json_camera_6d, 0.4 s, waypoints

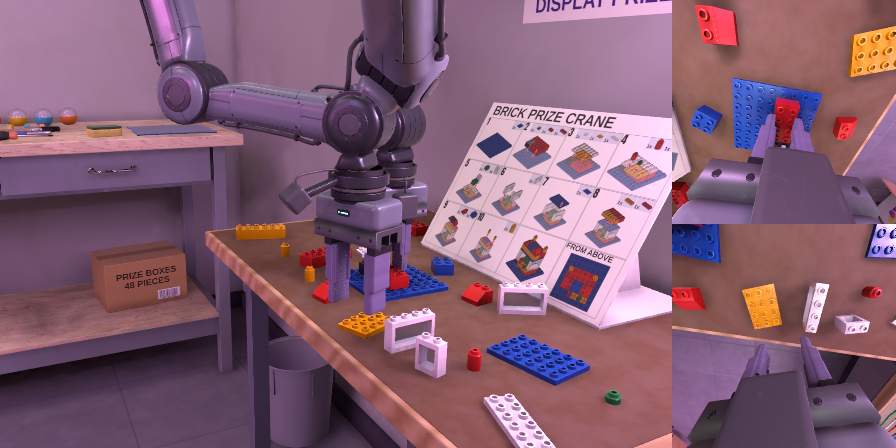R 24 87 739, -1 97 25, 74 18 -65, 46. L 81 59 933, -2 97 26, -90 10 -43, 24. Base. Camera 332, 1 -97 -25
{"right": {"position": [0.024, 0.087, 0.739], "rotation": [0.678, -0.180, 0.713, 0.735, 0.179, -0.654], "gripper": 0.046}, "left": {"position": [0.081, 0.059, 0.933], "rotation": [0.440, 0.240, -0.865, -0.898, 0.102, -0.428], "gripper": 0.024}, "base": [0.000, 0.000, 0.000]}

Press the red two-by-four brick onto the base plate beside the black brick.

{"right": {"position": [0.024, 0.086, 0.739], "rotation": [0.678, -0.180, 0.713, 0.735, 0.179, -0.654], "gripper": 0.046}, "left": {"position": [0.080, 0.058, 0.935], "rotation": [0.447, 0.235, -0.863, -0.894, 0.111, -0.433], "gripper": 0.015}, "base": [0.000, 0.000, 0.000]}
